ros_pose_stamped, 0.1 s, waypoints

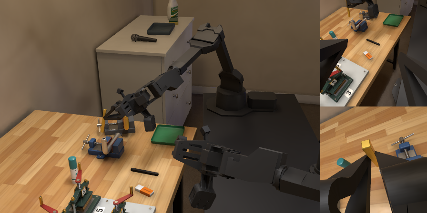R 504 -61 186, 83 -4 -55, -14 -98 -15, 7. L 219 256 276, 41 -83 -38, -89 -26 -38, 66. Camera 202 1048 792, 10 -89 -45, -100 -10 -3
right_pose: {position: {x: 0.5039, y: -0.0613, z: 0.1856}, orientation: {x: -0.875, y: 0.100, z: -0.472, w: 0.032}}
right_gripper: {position: 0.0069}
left_pose: {position: {x: 0.2186, y: 0.2558, z: 0.2759}, orientation: {x: 0.597, y: -0.580, z: 0.522, w: 0.186}}
left_gripper: {position: 0.0660}

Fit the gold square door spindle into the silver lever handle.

right_pose: {position: {x: 0.5041, y: -0.0604, z: 0.1772}, orientation: {x: -0.874, y: 0.112, z: -0.472, w: 0.033}}
right_gripper: {position: 0.0000}
left_pose: {position: {x: 0.2187, y: 0.2556, z: 0.2765}, orientation: {x: 0.598, y: -0.580, z: 0.522, w: 0.183}}
